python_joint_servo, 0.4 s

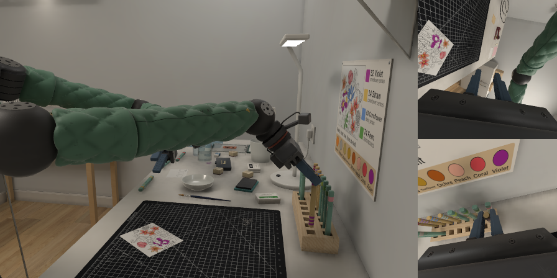R joints 83 12 -85 62 45 -62 58, 1112 46 185, 71 1 -71, 2 -100 0, 13. L joints 63 50 -71 113 122 -38 -143, 709 35 203, 2 -94 -35, 1 -35 94, 28. Torso joints 609. Base. Camera 997 -750 457, -18 96 -22, 98 19 0
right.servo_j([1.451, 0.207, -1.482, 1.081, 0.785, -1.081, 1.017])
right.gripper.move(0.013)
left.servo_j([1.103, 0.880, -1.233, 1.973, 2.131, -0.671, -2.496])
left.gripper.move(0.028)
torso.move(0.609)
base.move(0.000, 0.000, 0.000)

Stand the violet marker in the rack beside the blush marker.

right.servo_j([1.443, 0.206, -1.483, 1.080, 0.778, -1.076, 1.020])
right.gripper.move(0.000)
